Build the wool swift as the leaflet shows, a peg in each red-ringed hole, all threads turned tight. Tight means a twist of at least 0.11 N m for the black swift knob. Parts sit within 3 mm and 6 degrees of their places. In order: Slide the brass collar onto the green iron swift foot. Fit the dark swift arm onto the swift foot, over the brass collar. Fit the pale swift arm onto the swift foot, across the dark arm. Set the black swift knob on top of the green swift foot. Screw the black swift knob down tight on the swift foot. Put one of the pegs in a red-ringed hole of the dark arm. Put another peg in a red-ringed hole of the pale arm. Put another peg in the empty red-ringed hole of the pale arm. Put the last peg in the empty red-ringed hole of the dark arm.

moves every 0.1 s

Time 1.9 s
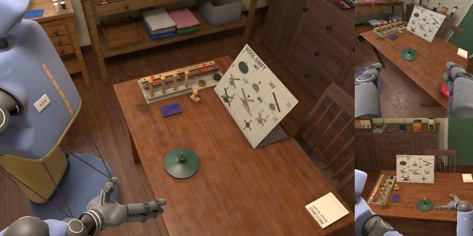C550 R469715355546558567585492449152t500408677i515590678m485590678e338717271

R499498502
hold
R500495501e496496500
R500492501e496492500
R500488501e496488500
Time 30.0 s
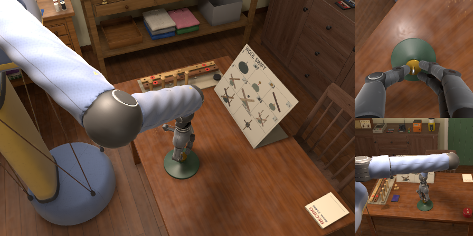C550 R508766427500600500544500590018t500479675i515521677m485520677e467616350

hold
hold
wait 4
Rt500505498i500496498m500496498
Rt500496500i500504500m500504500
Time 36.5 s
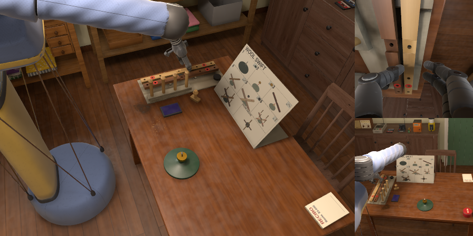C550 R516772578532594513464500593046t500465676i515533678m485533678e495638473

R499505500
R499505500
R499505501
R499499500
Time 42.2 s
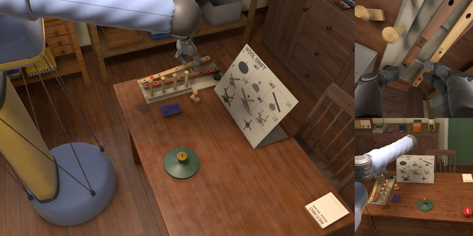C550 R521756564520595523422501563046t500465676i515534678m485533678e503619451

R499492500498481501500
R499492500498480501500
R499492501499480501500e502486503
R500493500499481501500e502487504
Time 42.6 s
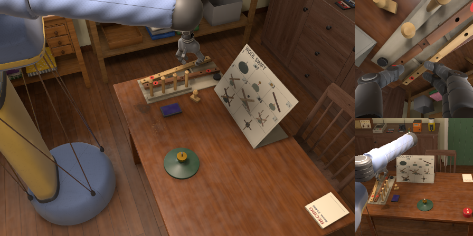C550 R521754564511596526408501538046t500465676i515534678m485533678e504613450

R499493500499481501500
R499494500498481501500
R499494500498481500500
R499494501499481500500
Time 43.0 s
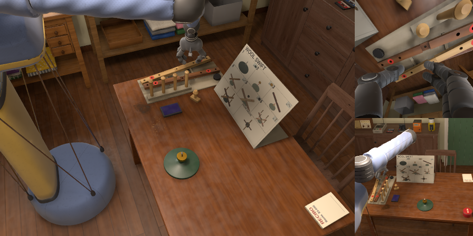C550 R520752564503597526401500511046t500465676i515534678m485533678e504608453

R499495500499480500500
R499495500498480500500
R499495501498481500500e499488516
R499495501498481500500
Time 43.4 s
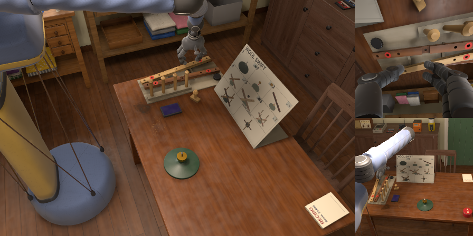C550 R520750563496597524402500482046t500465676i515534678m485533678e504603457

R499495501499481500500
R498497501499481500500
R499497500499481500500e499506509
R499497500499480499500
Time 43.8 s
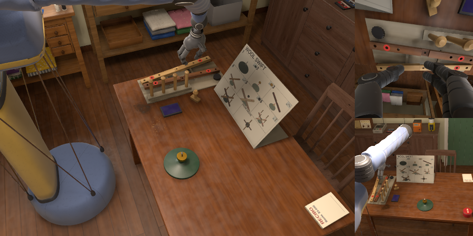C550 R520749564490597520411500455046t500465676i515534678m485533678e504600461

R498498500499481498500
R499497502500481496500e499504508
R498498501500481496500
R498499499500481497500
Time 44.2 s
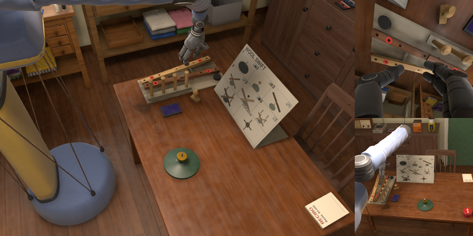C550 R520749563488598517427503432046t500465676i515534678m485533678e503600464

R499498501500481497500e498497512
R498500500500481497500e499506507
R497501500499481497500e498508507
R498501500499481497500e498505511
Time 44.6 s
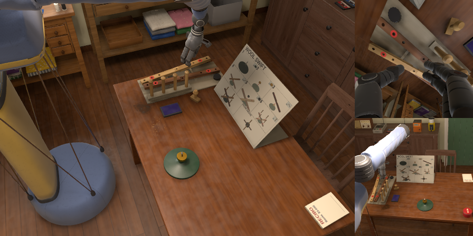C550 R520749563488598514449506414046t500465676i515534678m485533678e503600467

R498502501498481497500e497508512
R499502501498481498500
R498504500497481499500e496506520
R498503501497481499500e496510518
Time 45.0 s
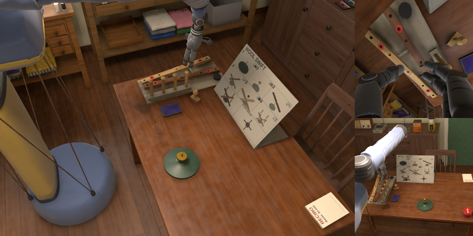C550 R520750563487599508475504403046t500465676i515534678m485533678e502601472

R498506501497481500500
R498508500498481500500e496512520
R499509501498481500500e495516519
R498513500497481501500e492517521
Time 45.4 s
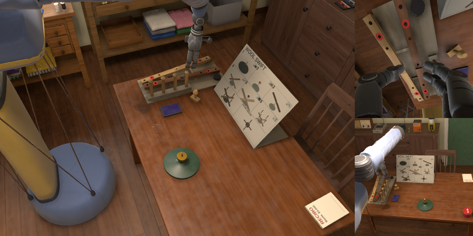C550 R520754563486599501503501400046t500465676i515534678m485533678e500605479

R498518500497481501500e491520525
R499522500497482501500e489526522
R498527500498486501500e489530519
R498526500499491500500e491529515
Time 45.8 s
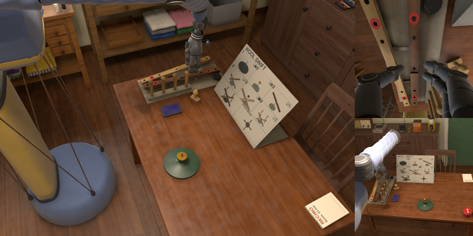C550 R519764562484599493528498404046t500465676i515534678m485533678e497614487

R498519500e494525510
R499510500500498500500e495519504
R500504500
R499502500500500499500
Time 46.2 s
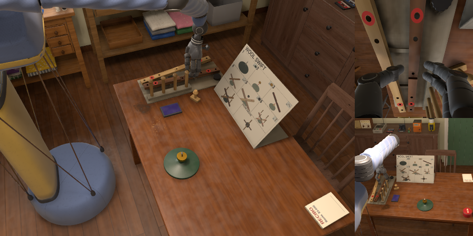C550 R520770562484598492532498405046t500465676i515534678m485533678e495621488

hold
hold
hold
R499501500501500501500t500505500i500495500m500496500
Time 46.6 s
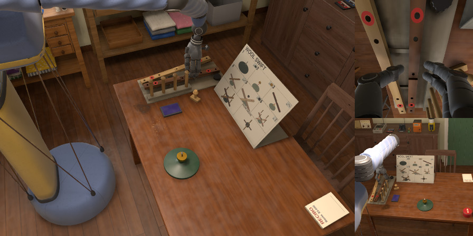C550 R520770562485599492532498405046t500465676i515534678m485533678e495621488

R500505499502500502500
R500511499t500501500i500499500m500499500
R500514500t500505499i500496499m500495499
R498512501t500502500i500498500m500498500
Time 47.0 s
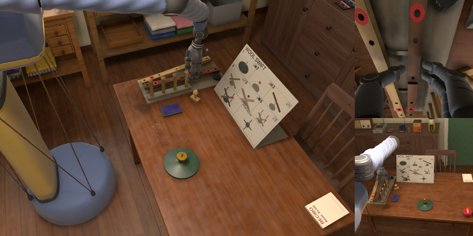C550 R520775562483598494532500405037t500470676i515529678m485529678e494624488

R498508500t500507499i500494499m500495499
R499504499t500499501i500501501m500501501
R499502500
hold
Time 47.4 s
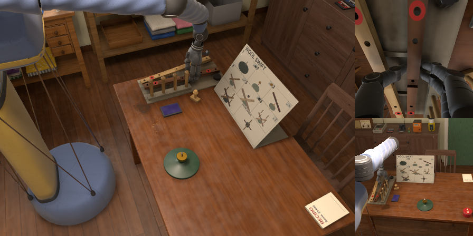C550 R520778562483598494532500405035t500471677i515529678m485529678e493627489

Ri500501500m500501500
Rt500499500
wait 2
Rt500506500i500494500m500495500
hold
Rm500495500
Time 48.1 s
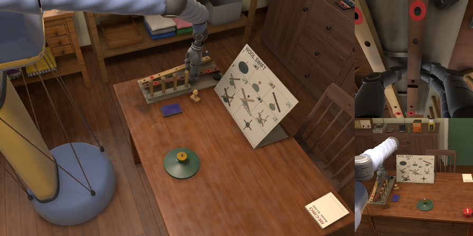C550 R520778562483598494532500405029t500474677i515525678m485526678e493627489

Rt500501500i500494500m500495500
Ri500499500m500498500
Rt500512496i500492497m500492497
Rt500523491i500485494m500485494
Rt500531486i500478491m500479491
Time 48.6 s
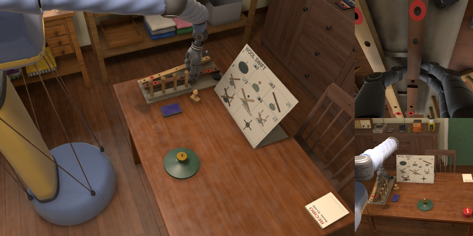C550 R520778562483598494532500405025t500476677i515523678m485523678e493627489

Rt500529487m500479492
Ri500477491
Rm500478492
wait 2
R499490500
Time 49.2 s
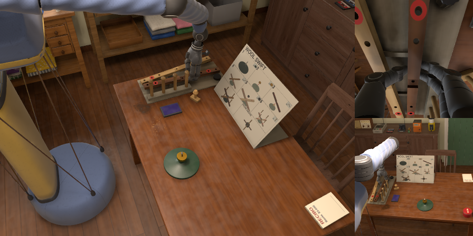C550 R520778562483598494532500405023t500477676i515523678m485523678e493627489

R499479500
R500466502
R499458504
R499449502
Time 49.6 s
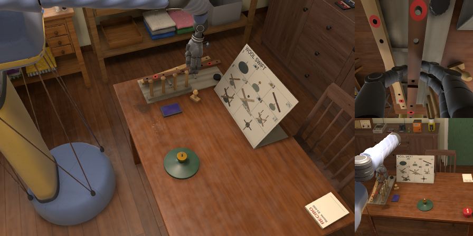C550 R520763563484599495532500405023t500477676i515523678m485523678e496618486

R499445496
R499445486500501501500
R498449478500503501500
R498455467499504501500
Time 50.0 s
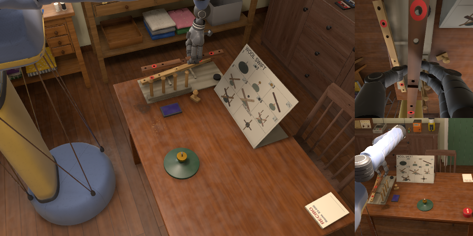C550 R520741556484599495530500404023t500477676i515523678m485523678e501602474

R497461460499506501500
R496469453499507501500
R496475449500509501500
R496481447500510501500
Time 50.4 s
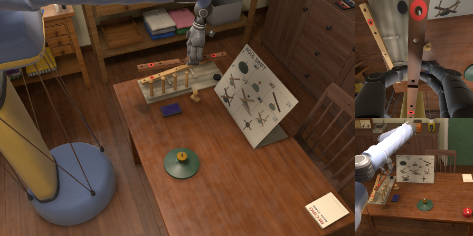C550 R519729536484599498519501402023t500477676i515523678m485523678e505592451

R496487445499511501500
R496491444499512502500e497495445
R496494444500513501500
R496497444500514501500
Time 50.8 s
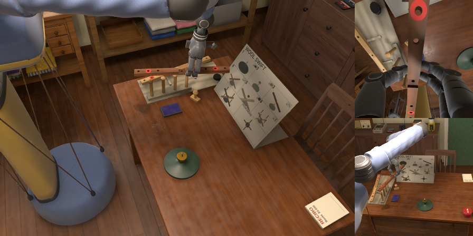C550 R517727513483599501501501400023t500477676i515523678m485523678e504589425

R496499444499515501500
R495502444499515501500
R495503444499515500500e485504444
R495505444499516500500e483504445
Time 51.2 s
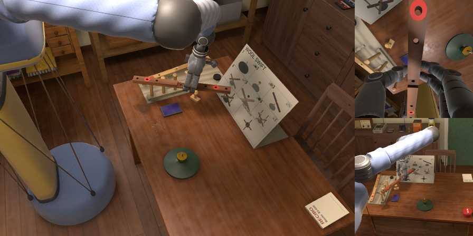C550 R516728489484599504478500402023t500477676i515523678m485523678e498591400

R496507445499517501500e481506449
R495509445500517501500e478509447
R496509445500518500500e476509447
R495511445499518500500e474509452
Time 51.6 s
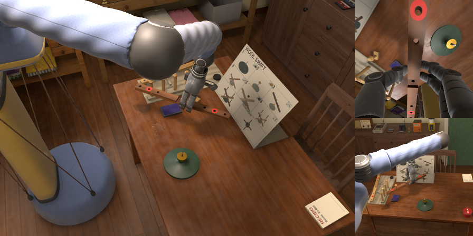C550 R515732465485598508454500411023t500477676i515523678m485523678e488593377

R495513446499518500500e473510455
R496513448500519500500e470511456
R496513448500519500500e470511458
R495518448500519500500e471510463
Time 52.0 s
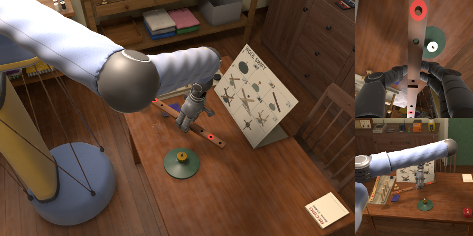C550 R514739443487598512432500427023t500477676i515523678m485523678e476597358

R494521449500519500500e470512465
R496521451500519500500e472510469
R495524454499518500500e474512474
R496523463499515499500e480511481
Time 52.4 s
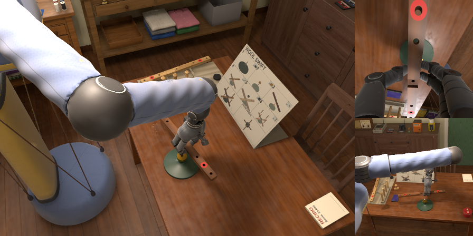C550 R512749423490598514415499448023t500477676i515523678m485523678e464602345

R497520473500511499500e488508489
R498517486500506500500
R499509495
R499504499
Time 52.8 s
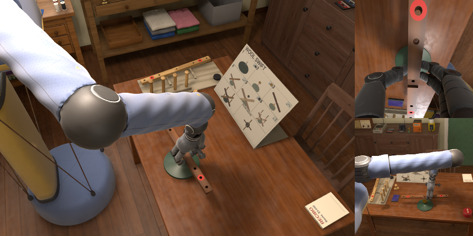C550 R512756417491598515411499455023t500477676i515523678m485523678e461604342

R498501500500500499500
hold
hold
hold
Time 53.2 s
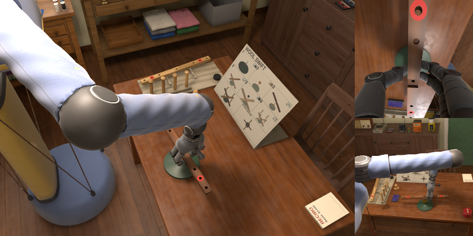C550 R512757417492599515411500455023t500477676i515523678m485523678e461604342

hold
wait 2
R499499500
R500501501
R500502502501501501500
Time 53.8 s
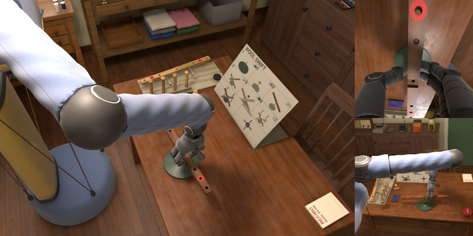C550 R512757417492599515411500455023t500477676i515523678m485523678e461605342

R500503502501501502500
R500504502
R499504502
R499503501
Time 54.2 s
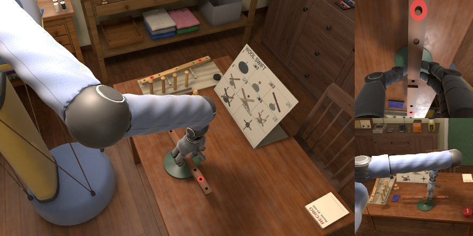C550 R512760418490598516410498456023t500477676i515523678m485523678e462606343

R499503500
R499504500
R498504500
R498504501
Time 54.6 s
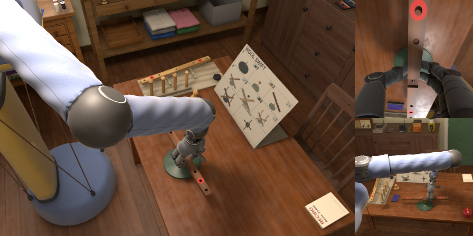C550 R512762417490598516410498456023t500477676i515523678m485523678e463607344

R499504501
R499504501
R499503501
R499503501
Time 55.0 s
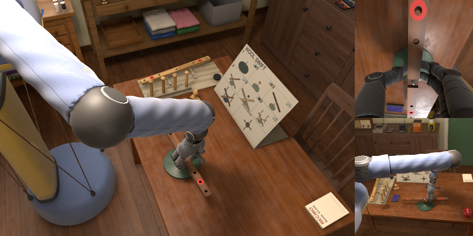C550 R512764418490598516410498456023t500477676i515523678m485523678e464608345

R499504501
R499504500
R499502500
R499500500
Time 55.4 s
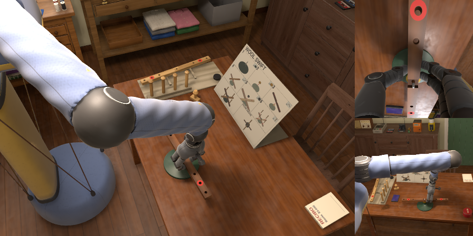C550 R512767418490598516410498455023t500477676i515523678m485523678e464609346

hold
hold
R499500501t500517494i500486495m500486495
Rt500503499i500497499m500497499
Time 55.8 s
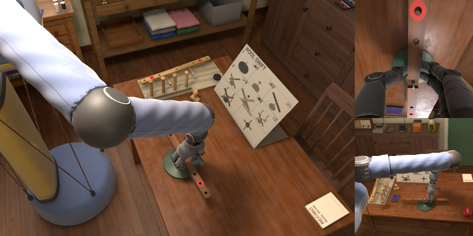C550 R512767417490598516410498456024t500476676i515523678m485523678e464609346

R499499501t500499500i500501500m500501500
R499499501500500500500t500498500i500502500m500502500
Rt500497500i500503500m500503500
Rt500494500i500506500m500506500
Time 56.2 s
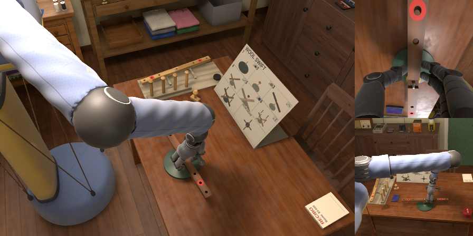C550 R512767418490598516410498455030t500473676i515526678m485526678e464609346

Rt500491500i500509500m500509500
Ri500507500m500506500
Rt500496500
hold
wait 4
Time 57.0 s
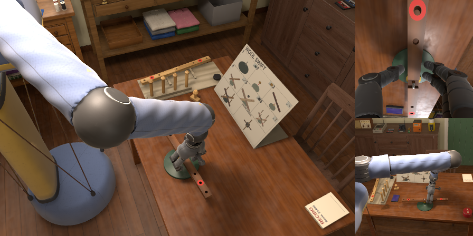C550 R512767418490598516410498456045t500465677i515534678m485533678e464609346

R499488500
R499478502e495490494
R498467509500502497500e494486492
R497461520500505494500
